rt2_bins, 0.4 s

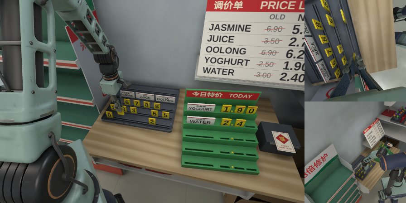R 293 347 106, 1 1 -100, -72 -69 -1, 5. Base. Camera 155 -230 658, 36 64 -68, 85 -53 -5

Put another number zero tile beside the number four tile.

0 163 71 158 127 127 131 255 128 128 128
